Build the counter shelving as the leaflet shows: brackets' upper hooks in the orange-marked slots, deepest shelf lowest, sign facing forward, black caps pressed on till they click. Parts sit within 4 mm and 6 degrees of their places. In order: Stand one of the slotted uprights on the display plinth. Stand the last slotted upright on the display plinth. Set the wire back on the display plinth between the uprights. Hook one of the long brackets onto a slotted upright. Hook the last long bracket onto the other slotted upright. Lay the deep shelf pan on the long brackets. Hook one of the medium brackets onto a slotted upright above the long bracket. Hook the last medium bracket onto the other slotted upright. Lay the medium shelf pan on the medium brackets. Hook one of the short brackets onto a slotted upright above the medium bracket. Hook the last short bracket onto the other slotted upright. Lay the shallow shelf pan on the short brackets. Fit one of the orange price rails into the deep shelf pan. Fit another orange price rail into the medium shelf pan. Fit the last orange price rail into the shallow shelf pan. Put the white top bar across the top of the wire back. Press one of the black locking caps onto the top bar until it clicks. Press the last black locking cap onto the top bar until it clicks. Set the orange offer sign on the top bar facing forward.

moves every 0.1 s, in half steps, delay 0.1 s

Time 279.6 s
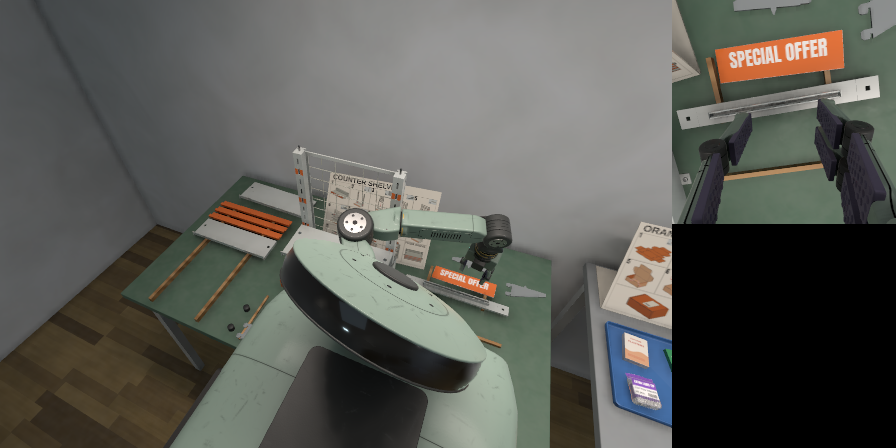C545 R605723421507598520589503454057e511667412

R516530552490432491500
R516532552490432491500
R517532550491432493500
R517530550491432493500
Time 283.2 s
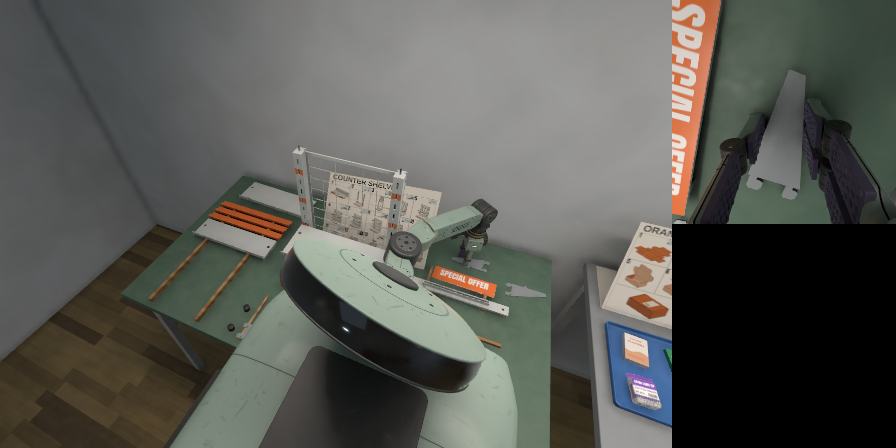C545 R618760462500600500518500598034e543690412

hold
R500498500
R500482500
R502460501
R504438501502506501500
R509426498504514501500
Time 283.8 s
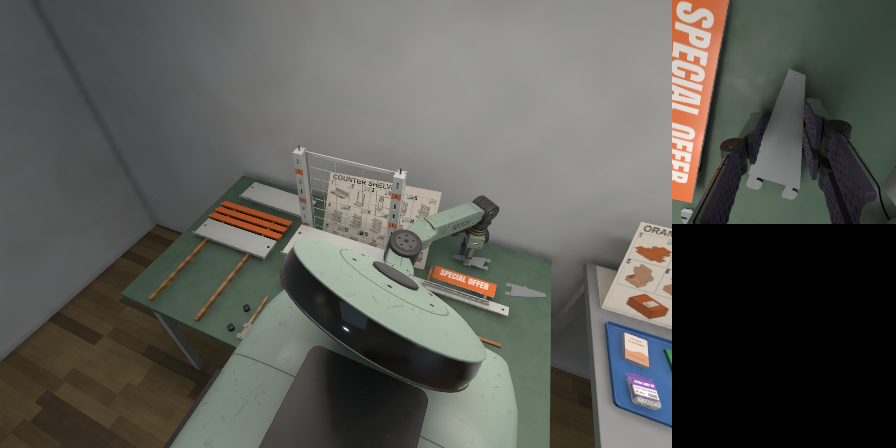C545 R619752462500600500519500598034e543686412

R516436494507532504500
R525452492513550506500
R530460490517562507500
R532458488517568507500
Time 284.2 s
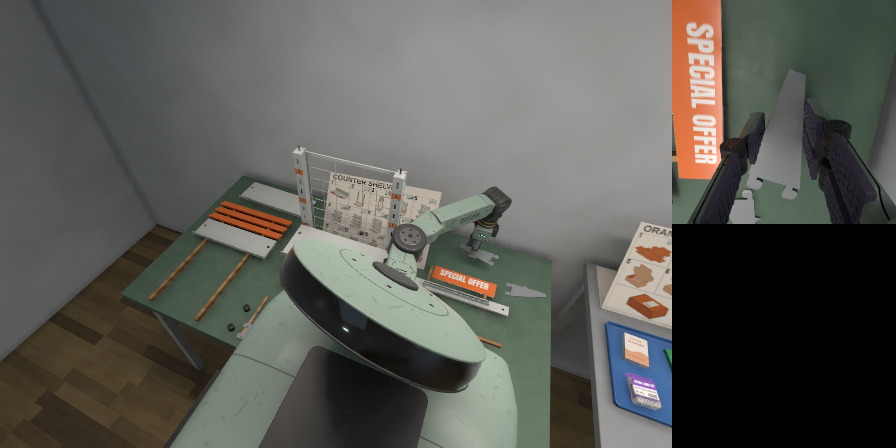C545 R623741461498600509549493587034e546679411

R532456488517570507500
R533458486517570507500
R531458486517570507500e492482498
R527460485515568506500e490482499
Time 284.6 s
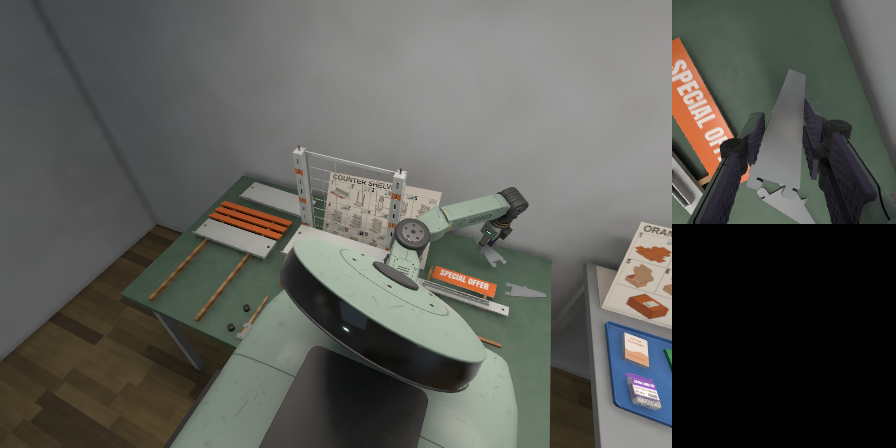C545 R630732458500598522586488550034e546674410

R525460486515570506500
R525458486515570506500
R521460483515570506500
R521460483515572506500
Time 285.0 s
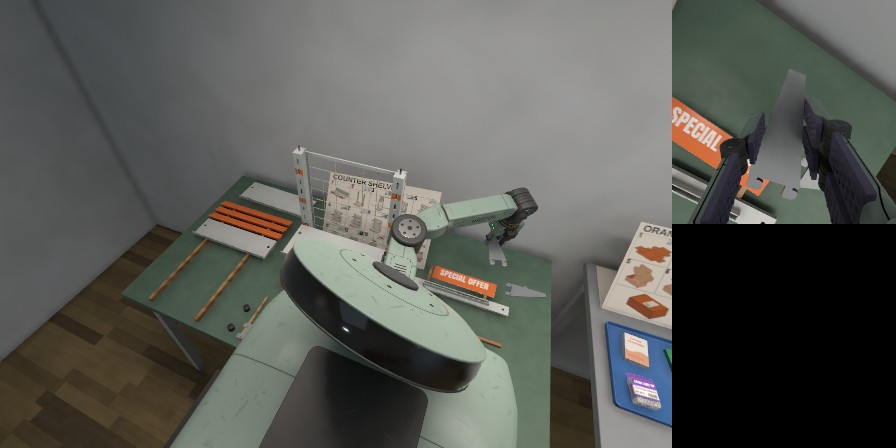C545 R635724455509595530599490500034e543669410

R518462482513570506500
R514462481513568506500
R512462479513570506500
R508464479512572508500
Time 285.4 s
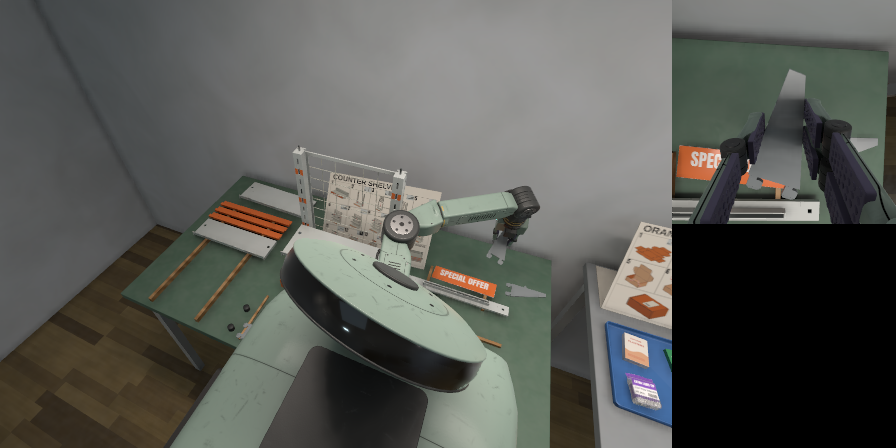C545 R638716451521592532587497451034e537666410

R505466476510572509500
R497468474508572508500
R493468473508572508500
R487470471508572508500
